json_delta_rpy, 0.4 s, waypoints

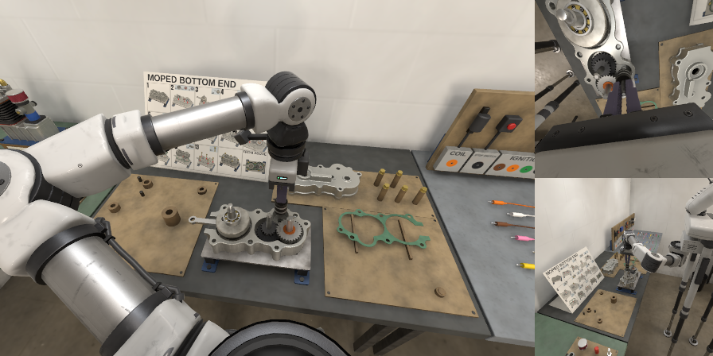R 602 19 984, 0 1 -100, 100 -1 0, 9. Base. Camera 251 10 1387, 70 8 -71, 12 -99 0

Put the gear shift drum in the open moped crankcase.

{"arm": {"position": {"x": -0.6, "y": -0.5, "z": -22.9}, "rotation": {"roll": -0.1, "pitch": 0.0, "yaw": 0.0}, "grip": 0.00}}
